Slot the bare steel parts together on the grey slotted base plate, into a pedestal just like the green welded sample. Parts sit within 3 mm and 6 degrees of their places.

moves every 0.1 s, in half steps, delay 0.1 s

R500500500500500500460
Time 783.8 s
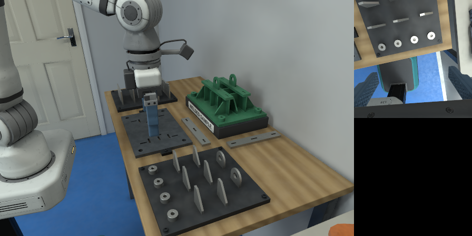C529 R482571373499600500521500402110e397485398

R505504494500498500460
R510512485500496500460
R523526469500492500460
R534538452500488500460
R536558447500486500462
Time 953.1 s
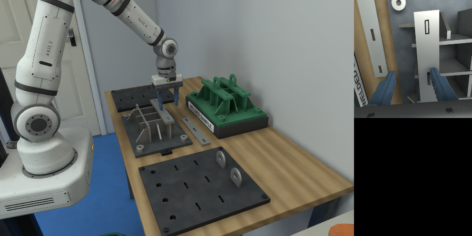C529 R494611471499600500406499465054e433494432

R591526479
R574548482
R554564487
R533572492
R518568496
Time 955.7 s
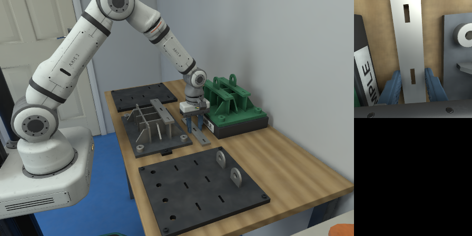C529 R512637467499600500406499465036e455510439

R500494500
R500490500
R500486500
R500480500
R500478500
R498476499
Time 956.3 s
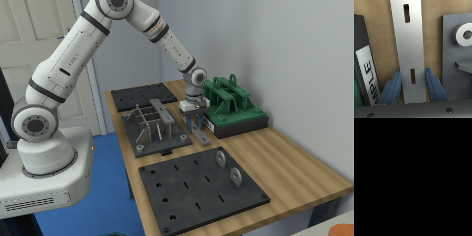C529 R513634467499600500406499465036e454509438

R498484499
hold
hold
hold
R498480499
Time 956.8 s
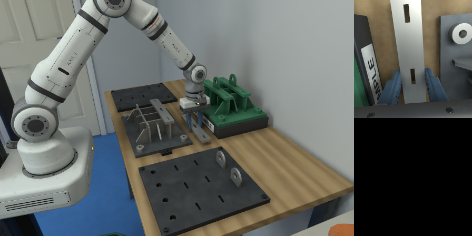C529 R512632467499600500406499465036e453508437

R496464500
R488440501
R475426501
R457420501
R435428500
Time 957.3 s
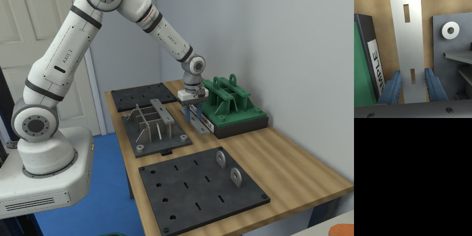C529 R509620467499600500406499465036e444500434

R417442500
R405458501
R398472502
R394480502
R394486502
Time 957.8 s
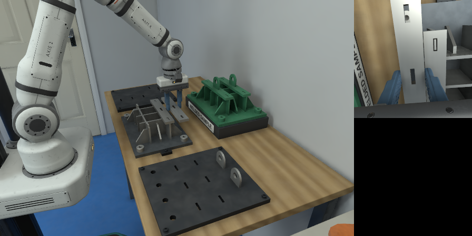C529 R487609468500600500406500465036e425490428

R396492501
R405500501
R416508502
R441518501
R467522499
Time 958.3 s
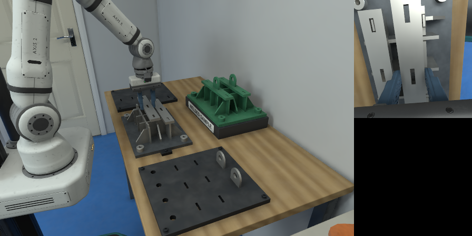C529 R463610468500600500406500465036e412486424

R488514501
hold
hold
hold
hold
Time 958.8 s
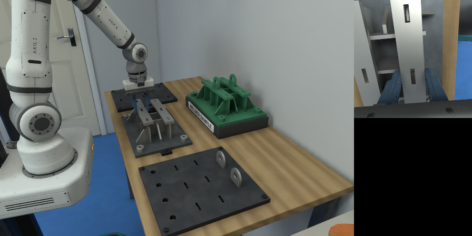C529 R460613468499600500406499465036e413486425

R498498499
R498500499
R498504499
R500506500
R500508500
R500508500
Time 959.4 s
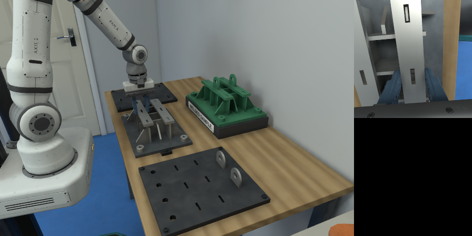C529 R460615468499600500406499465036e414487426

R500508500
R498506499
R499502497
hold
hold
R500496500
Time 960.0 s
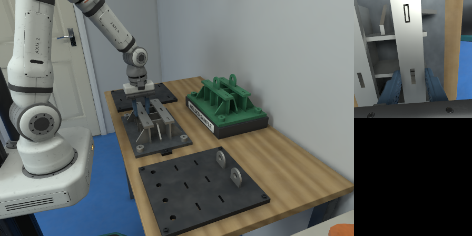C529 R460616468499600500406499465036e415487427

hold
hold
hold
R500500500500500500512
hold
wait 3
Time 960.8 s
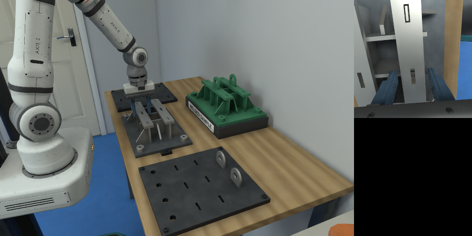C529 R460616468499600500406499465048e415487427

R501490498
R503478495500500500472
R523472478
R548476459
R572484442
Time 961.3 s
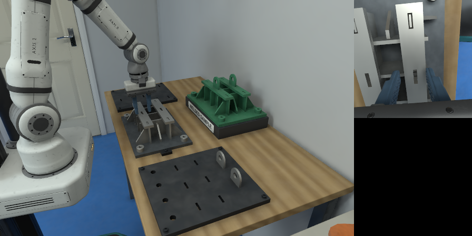C529 R466611462499600500406499465026e414486424

R581490434
R584496428
R587498426
R590500425
R591502423
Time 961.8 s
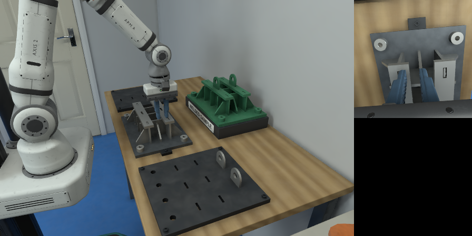C529 R488610444499600501406499465020e424488420

R592502421
R592502421
R590504425
R589506427
R587508427
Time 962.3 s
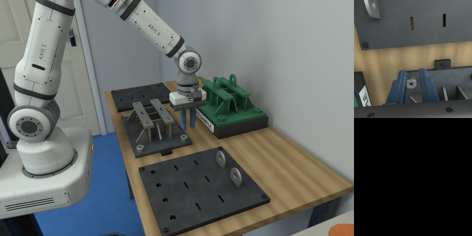C529 R511611425499600501406499465020e438493415

R583510430
R577514434
R571520440
R555524454
R535526471
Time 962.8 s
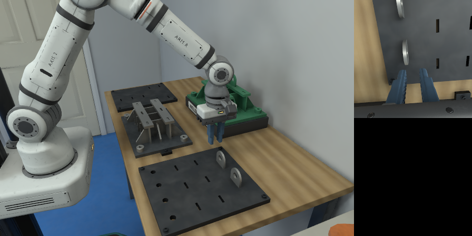C529 R529616410499600501406499465020e453502409

R515518488
R505508496
hold
hold
hold
R500512500
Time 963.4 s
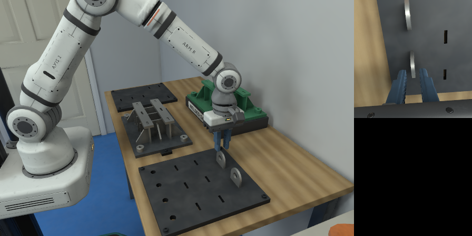C529 R530618409499600500406499465020e455504408

R500526500
R498542499
R500548500
R500544500
R500534500
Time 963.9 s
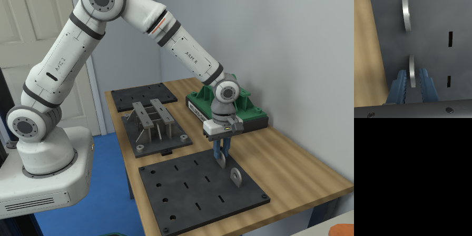C529 R530628409499600500406499465020e460508408

R500518500
R500506500
hold
R498500499500500500480
hold
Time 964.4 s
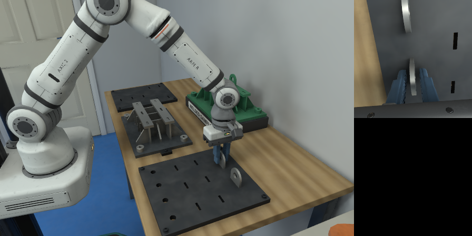C529 R530630409499600500406499465016e461509408

hold
hold
R500498500
R500496500
R500492500
R500488500
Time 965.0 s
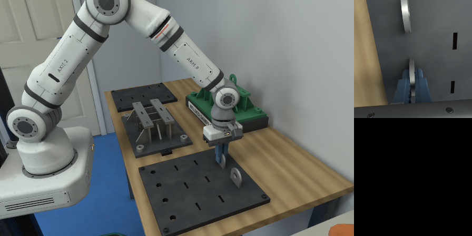C529 R530629409499600500406499465006e461508408

R500486500
R500482500
R500480500
R500486500
hold
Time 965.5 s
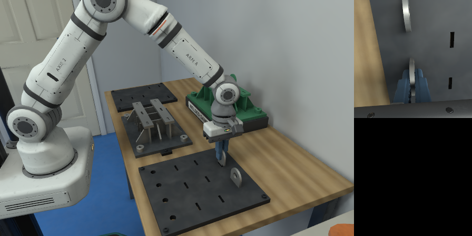C529 R530625409499600500406499465006e459507408

hold
R497484501
R495466506
R483448520
R472438537
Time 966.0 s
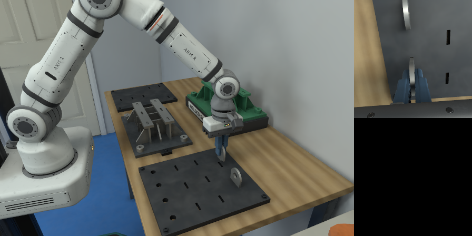C529 R529620411499600500406499465006e455504409

R457440554
R448450568
R440462577500500500500
R438472583
R434480585
